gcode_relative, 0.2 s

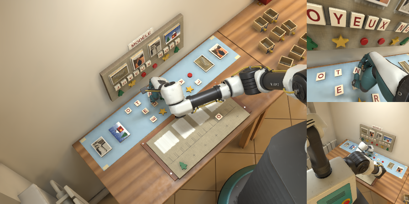R 405 -579 32, 37 -9 -93, -25 -97 0, 10, tips 17 29 107, 18 64 107, 6 44 65, -10 41 59, -21 41 53. Base. Camera 547 135 1298, -10 -47 -88, -93 35 -8

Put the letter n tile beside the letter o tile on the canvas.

G91 G1 X-28.1 Y30.6 Z14.0 A-0.1 B0.3 C4.4 S0.0
M100 (thumb) 0.3 1.0 -0.2
M100 (index) 0.9 -1.5 -0.2
M100 (middle) 0.0 0.0 1.2
